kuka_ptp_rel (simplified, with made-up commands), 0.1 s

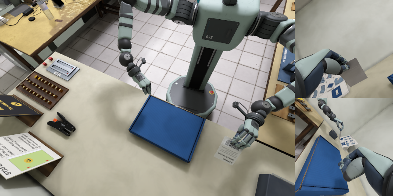R joints 142 59 11 104 -12 -28 -86, 514 -247 957, 23 35 -91, 50 76 41, 0, tips 18 37 68, 15 39 104, 5 36 62, -8 34 56. L joints 102 46 40 102 -48 31 -80, 640 157 989, 74 -42 -52, -56 3 -83, 0, tips 13 -38 103, 17 -46 105, 4 -48 104, -11 -50 101. Torso joints 688. Base. Camera 866 -82 1606, -43 -22 -87, -35 94 -6

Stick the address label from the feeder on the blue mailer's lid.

L: PTP_REL {A1 -0.70, A2 -3.24, A3 1.26, A4 0.99, A5 -0.42, A6 4.27, A7 -0.95}
